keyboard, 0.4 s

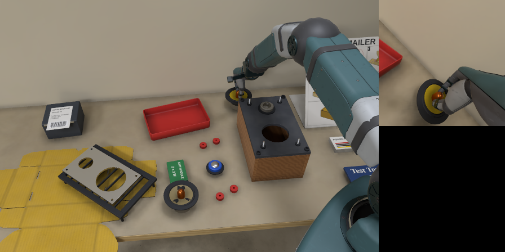R 161 772 980, 0 100 0, -16 0 99, 7, tips 15 31 124, 15 62 125, 7 44 66. Base. Camera 839, -2 69 72, 100 3 0

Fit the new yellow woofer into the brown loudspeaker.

> r78 x7 middle 0 0 -2
